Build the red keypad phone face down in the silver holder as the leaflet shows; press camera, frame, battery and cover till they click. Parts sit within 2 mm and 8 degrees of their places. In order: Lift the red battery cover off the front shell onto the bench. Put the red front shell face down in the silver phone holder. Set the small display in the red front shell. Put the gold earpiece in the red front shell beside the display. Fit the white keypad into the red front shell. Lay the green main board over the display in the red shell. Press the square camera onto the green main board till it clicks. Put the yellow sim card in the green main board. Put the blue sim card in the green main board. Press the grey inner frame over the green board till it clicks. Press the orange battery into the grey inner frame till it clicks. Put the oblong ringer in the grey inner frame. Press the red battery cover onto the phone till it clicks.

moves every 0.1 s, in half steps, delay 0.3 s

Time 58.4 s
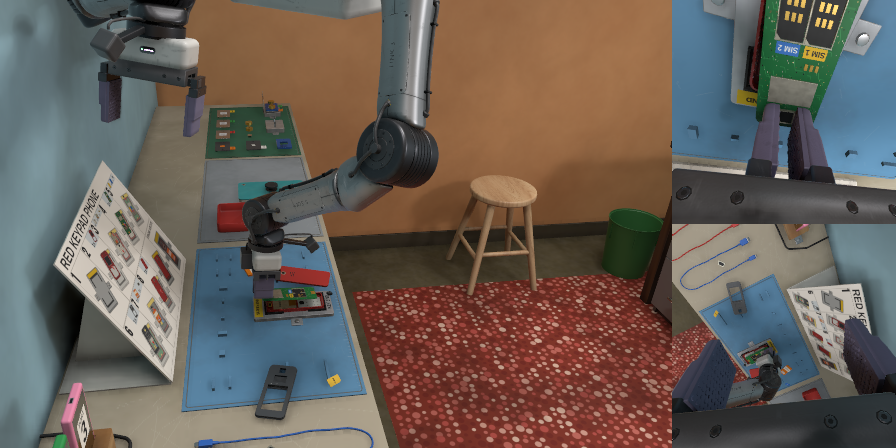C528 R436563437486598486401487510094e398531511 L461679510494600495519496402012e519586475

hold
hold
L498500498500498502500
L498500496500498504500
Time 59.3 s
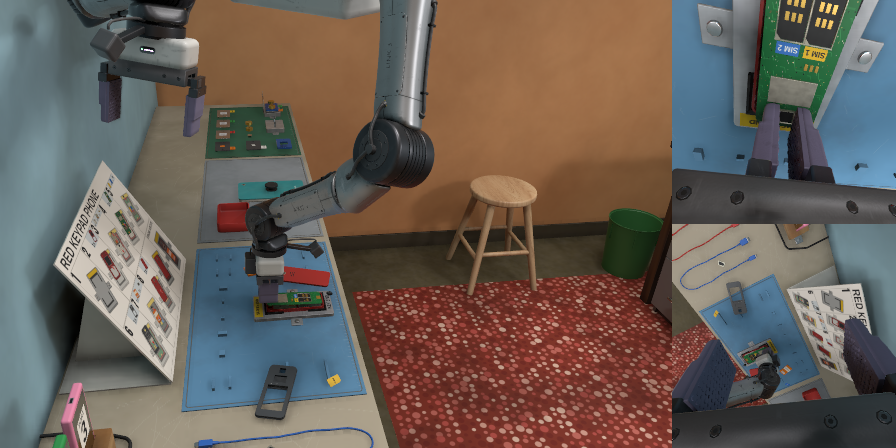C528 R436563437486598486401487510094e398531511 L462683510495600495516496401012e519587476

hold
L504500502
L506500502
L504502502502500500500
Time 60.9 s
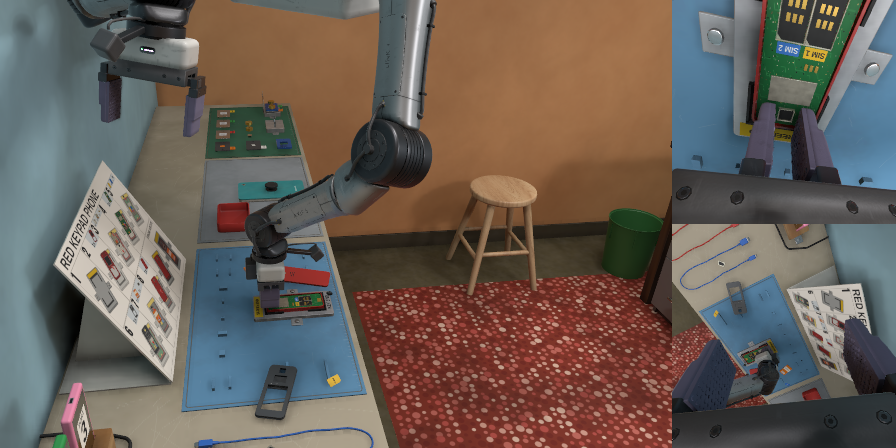C528 R436563437486598486401487510094e398531511 L463685511497600500516500401018e518587477

L500486498
hold
hold
hold
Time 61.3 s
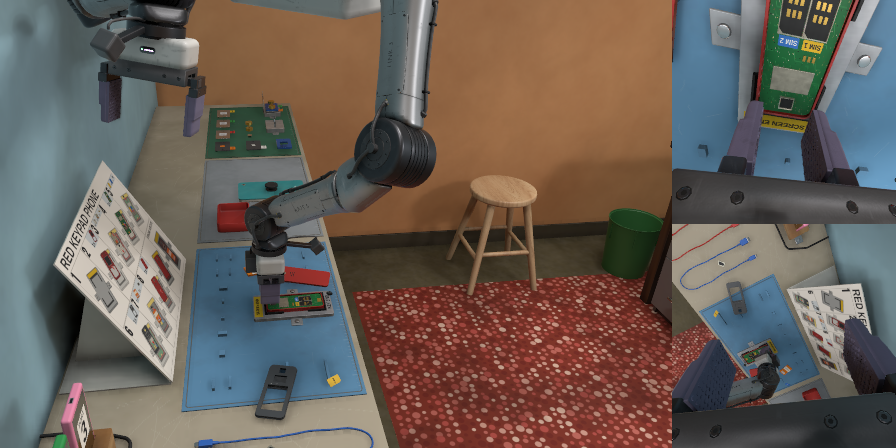C528 R436563437486598486401487510094e398531511 L463681511497600500516500401036e519586475

L504486502500500500503
L513474507500498504500
L541474513498488520500
L568478524499476532500e617500511
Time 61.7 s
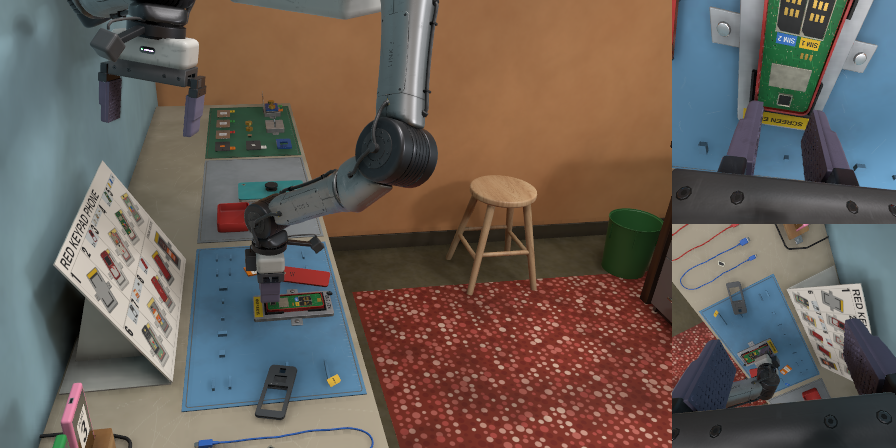C528 R436563437486598486401487510094e398531511 L463680511497600500516500401036e520586474

L592486531502466528503
L598496534507460519500
L594504534511460507500
L586510531512466497500
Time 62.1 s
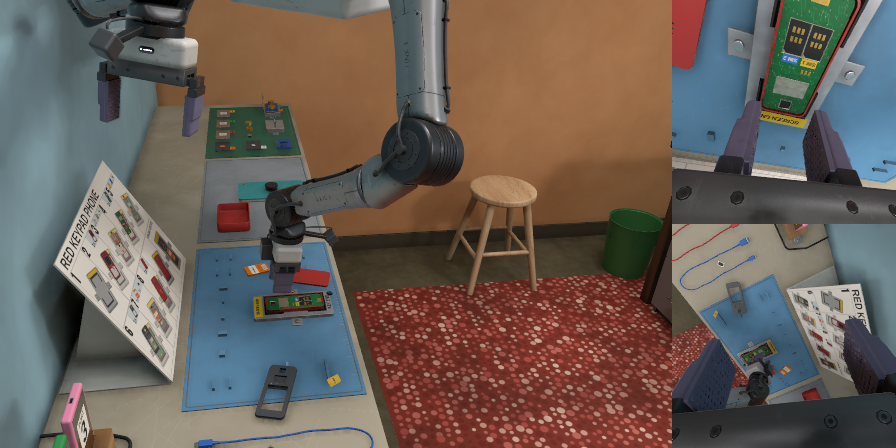C528 R436563437486598486401487510094e398531511 L471675514484599498525502403039e534585473

L560514523508476497500
L537514513504488498500
L518510505
L506504500500498500500
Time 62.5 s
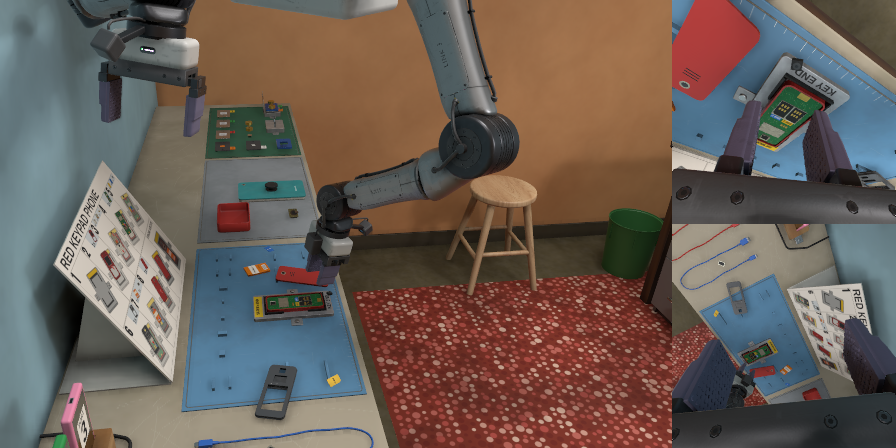C528 R436563437486598486401487510094e398531511 L491675521478598499550511414039e554583480

hold
hold
L504512506499502490478
L507522511500502480500
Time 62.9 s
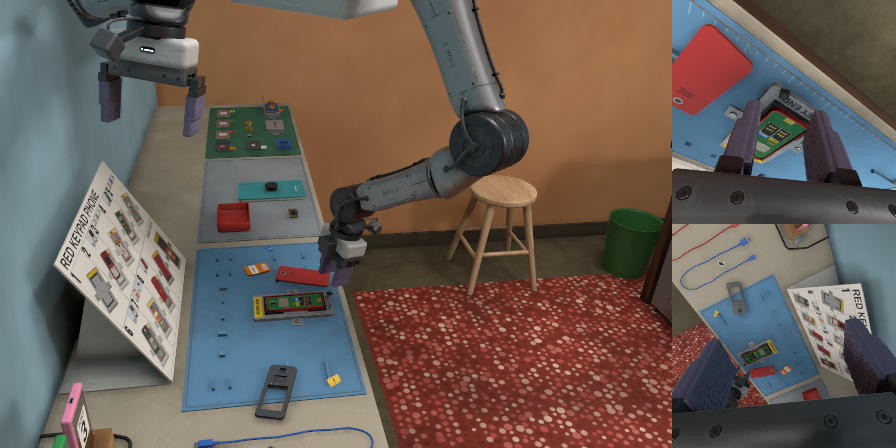C528 R436563437486598486401487510094e398531511 L496677522479598500556512418039e558583482

L501516508501502486500
L502508502501502492500
L506520502499502486500
L503534508500502478500
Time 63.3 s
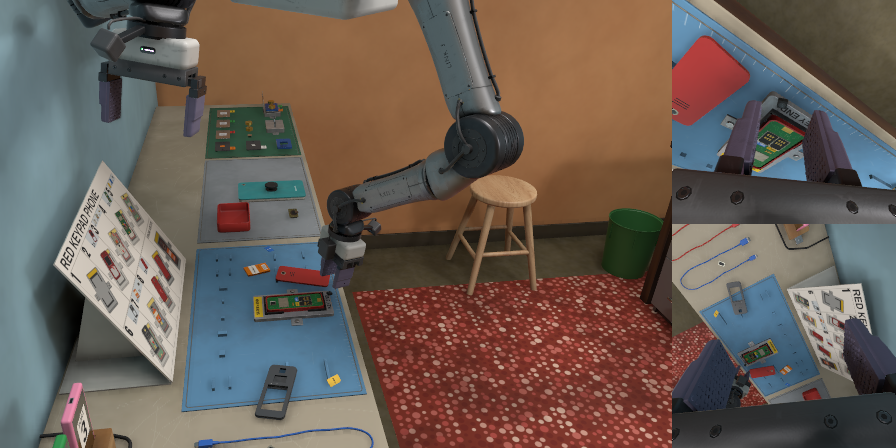C528 R436563437486598486401487510094e398531511 L497679524486599500556508417035e555585483

L501530508501502482500
L502520502501500492500
L504512498
hold
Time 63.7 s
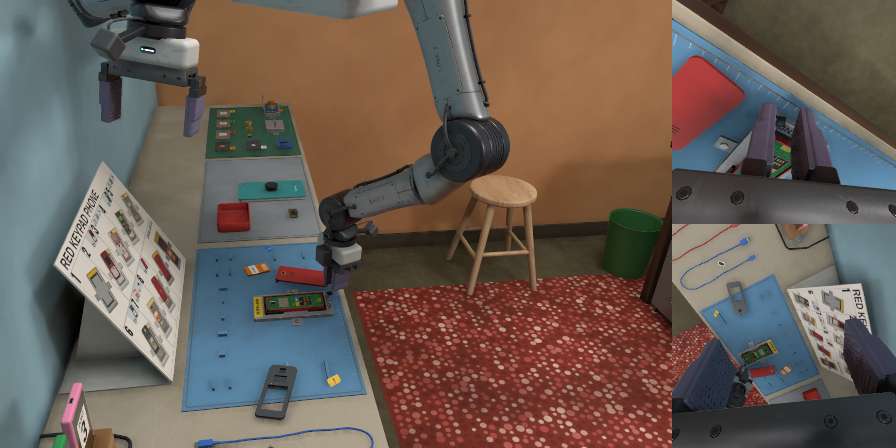C528 R436563437486598486401487510094e398531511 L497684525497600500555502417017e549588484

hold
L500500500500500500490
hold
hold
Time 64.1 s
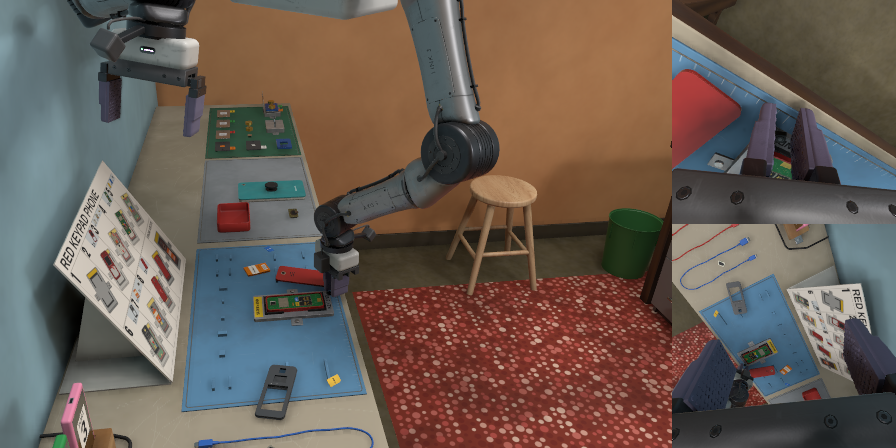C528 R436563437486598486401487510094e398531511 L498687525500600500555500417017e547589486

hold
hold
hold
hold
hold
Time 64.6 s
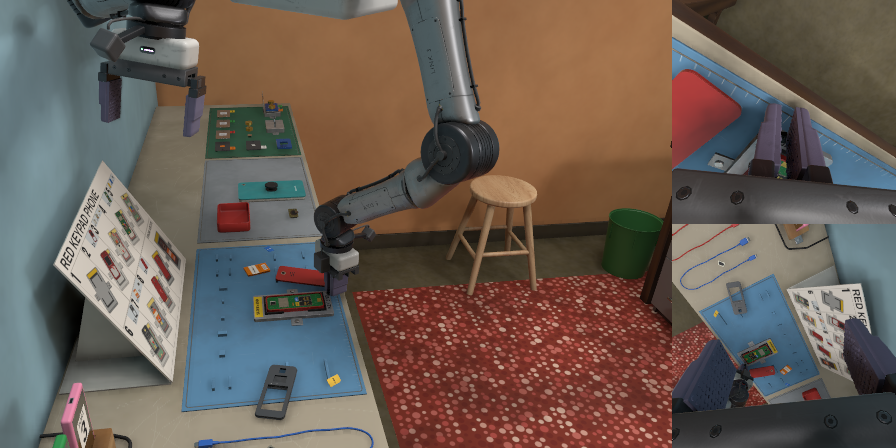C528 R436563437486598486401487510094e398531511 L498687525500600500555500417009e547589486

L496486500500502502500
L486474495500506504500
L463468483499516516500
L436470471496526528500
L417478461492536521500
L409490459492544503500
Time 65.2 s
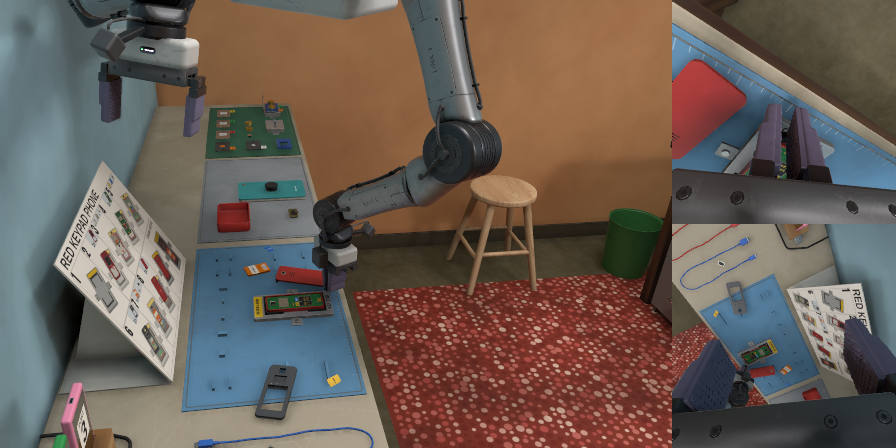C528 R436563437486598486401487510094e398531511 L496683524497600500552501415009e548588484

L409502461497540486500
L426510468502530472500
L453514480502518478500
L475516490501508490500
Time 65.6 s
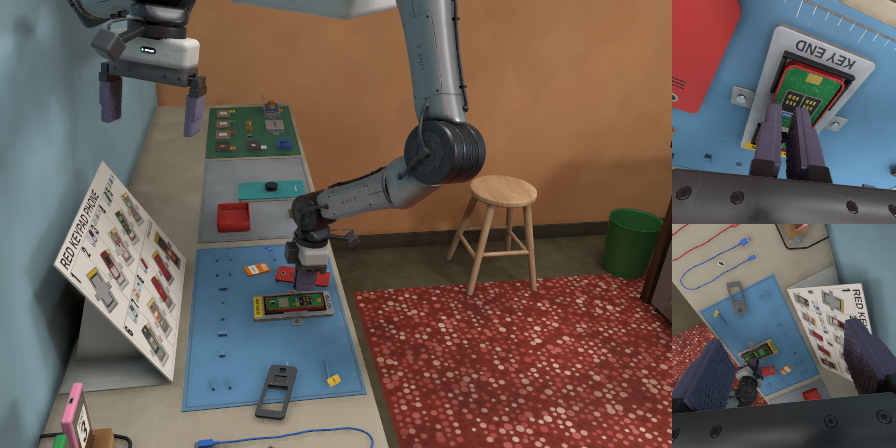C528 R436563437486598486401487510094e398531511 L478680516487599498526501404009e539586477

L496512496
L498504498
hold
hold
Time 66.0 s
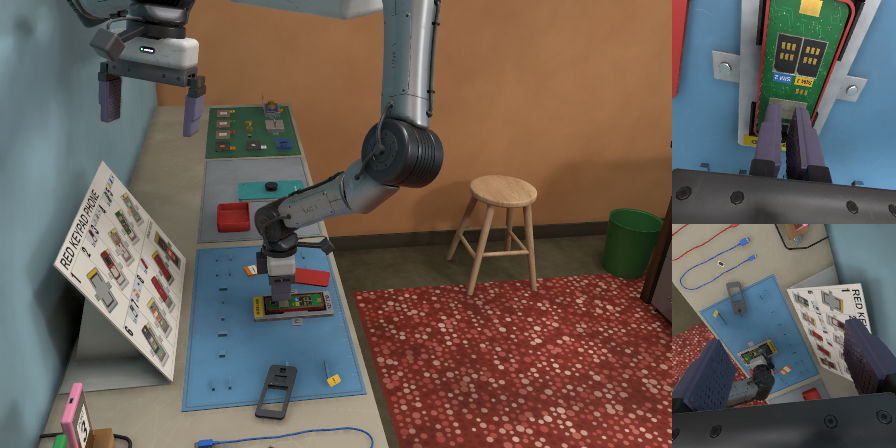C528 R436563437486598486401487510094e398531511 L469683512500600500515500401009e522586475

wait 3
L502502500500498500500
L502506500
L502508500
L500506500
L500504500
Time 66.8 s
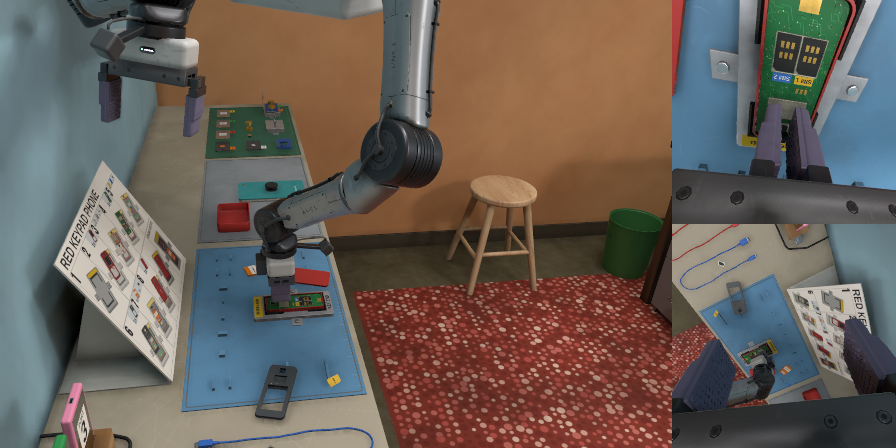C528 R436563437486598486401487510094e398531511 L469683512500600500516500401009e522587475

L500504500
L500504500
L500504500
hold
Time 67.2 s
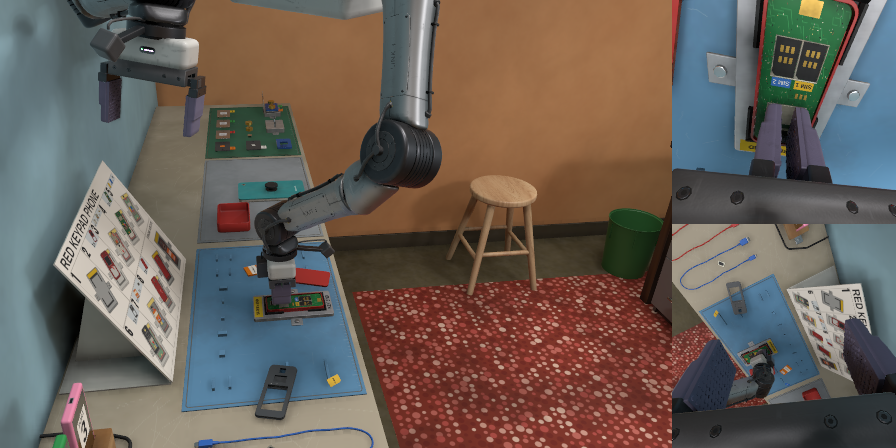C528 R436563437486598486401487510094e398531511 L469684512500600500516500401009e521587476

hold
L500504500
L500506500
L502508500
L502512500
L502514500
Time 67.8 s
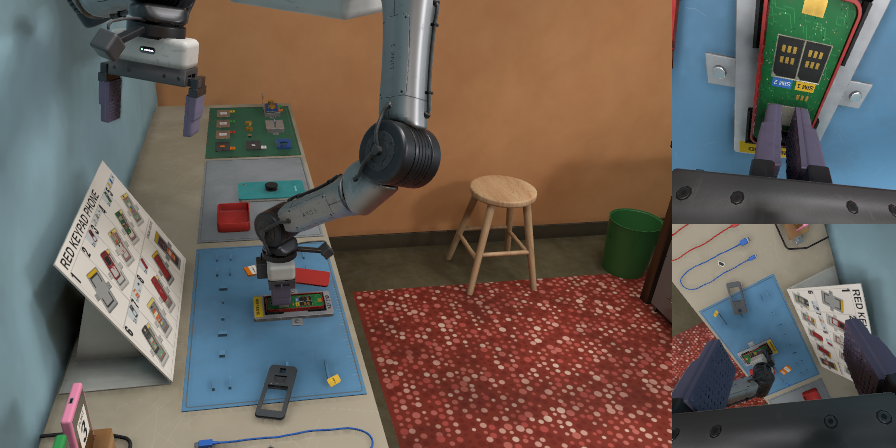C528 R436563437486598486401487510094e398531511 L469685512500600500516500401009e521587476

L502516500
L502516500
hold
L502508500
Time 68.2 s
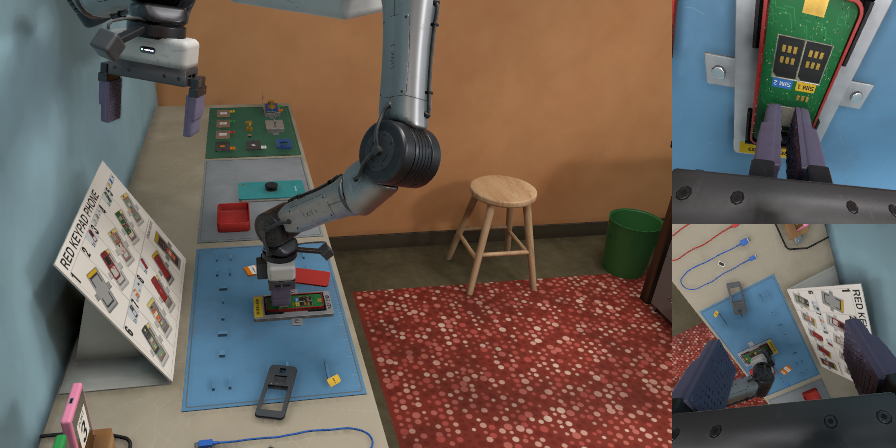C528 R436563437486598486401487510094e398531511 L469685512499600500516500401009e521587476

L502502500
L502500500
L502498500500500498506
hold
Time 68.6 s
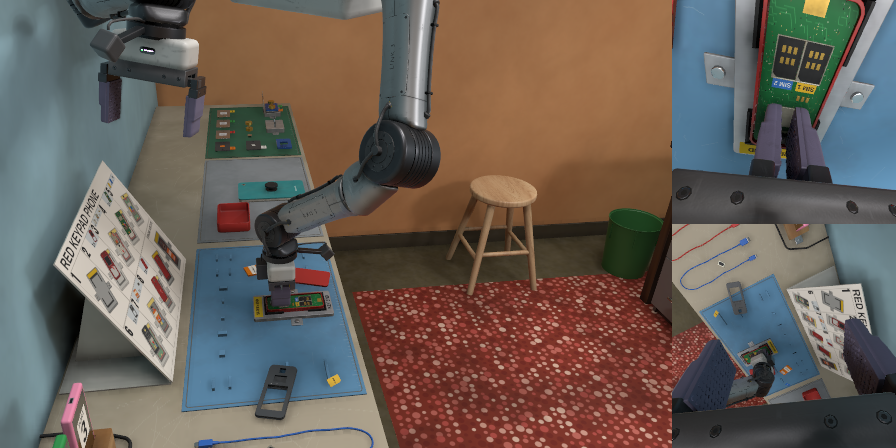C528 R436563437486598486401487510094e398531511 L469686512499600500516500401009e521587476

hold
hold
hold
hold
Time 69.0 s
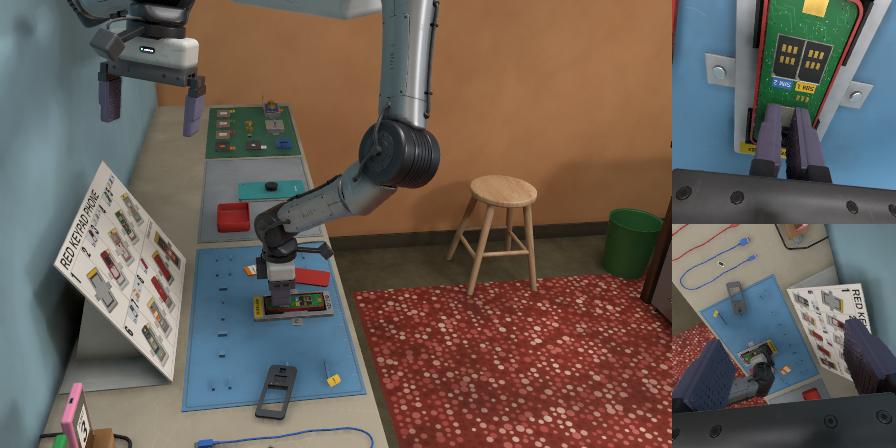C528 R435563437486598486401487510094e398531511 L469685512500600500516500401009e521587476

L500498500
L500494500
L500488500500500500521
L500482500
L500478500
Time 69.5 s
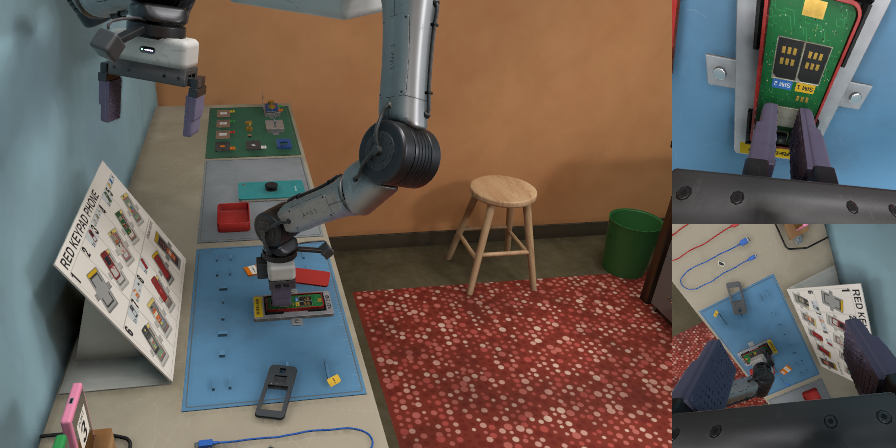C528 R436563437486598486401487510094e398531511 L469685512500600500516500401015e521587476

L500482500
L500486500
hold
hold
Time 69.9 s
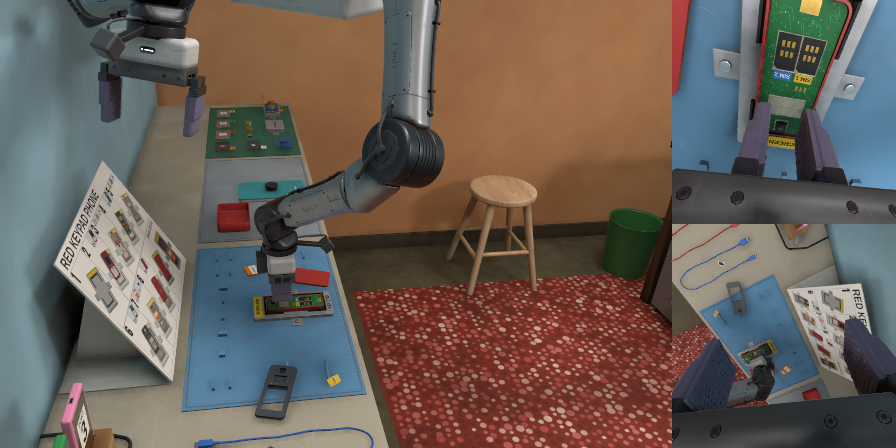C528 R436563437486598486401487510094e398531511 L469681512500600500516500401029e522586474

hold
hold
L502488494500498500500
L507478485500494504503
L517478465495478514500
